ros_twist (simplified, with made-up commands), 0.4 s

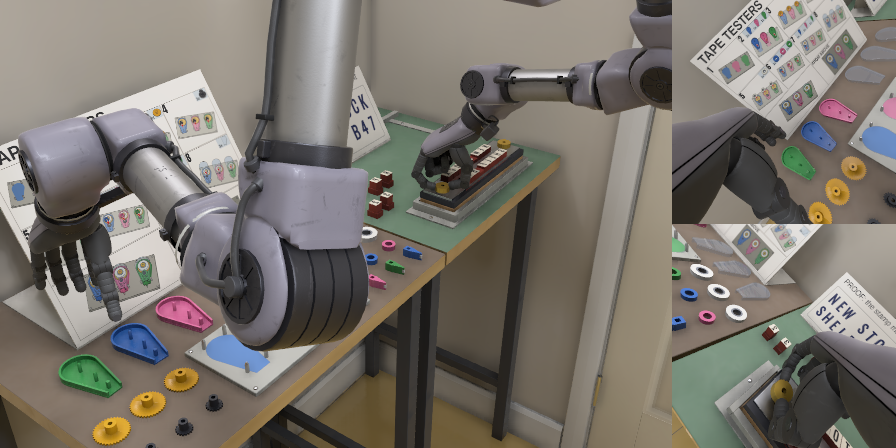R 340 -339 44, -5 -3 -100, 90 42 -6, 11, tips 16 28 107, 22 63 110, 5 45 63, -12 42 56, -28 39 51. L 338 335 167, -19 1 -98, -96 21 19, 96, tips 15 12 123, 26 -105 124, 5 -106 125, -16 -106 122, -40 -102 103. Base. Camera -403 660 708, 61 -60 -51, -71 -71 -2

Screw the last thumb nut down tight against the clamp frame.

right_twist: {linear: {x: -0.004, y: -0.003, z: 0.003}, angular: {x: 0.05, y: -0.17, z: -1.69}}
right_gripper: {position: 0.000}
right_thumb: {thumb_x: 0.000, thumb_y: 0.000, thumb_z: 0.000}
right_index: {index_x: 0.000, index_y: 0.000, index_z: 0.000}
right_middle: {middle_x: 0.000, middle_y: 0.000, middle_z: 0.000}
right_ring: {ring_x: 0.000, ring_y: 0.000, ring_z: 0.000}
right_little: {little_x: 0.000, little_y: 0.000, little_z: 0.000}
left_twist: {linear: {x: 0.000, y: 0.000, z: 0.000}, angular: {x: 0.00, y: 0.00, z: 0.00}}
left_gripper: {position: 0.096}
left_thumb: {thumb_x: 0.000, thumb_y: 0.000, thumb_z: 0.000}
left_index: {index_x: 0.000, index_y: 0.000, index_z: 0.000}
left_middle: {middle_x: 0.000, middle_y: 0.000, middle_z: 0.000}
left_ring: {ring_x: 0.000, ring_y: 0.000, ring_z: 0.000}
left_little: {little_x: 0.000, little_y: 0.000, little_z: 0.000}
cmd_vel: {linear: {x: 0.000, y: 0.000}, angular: {z: 0.000}}
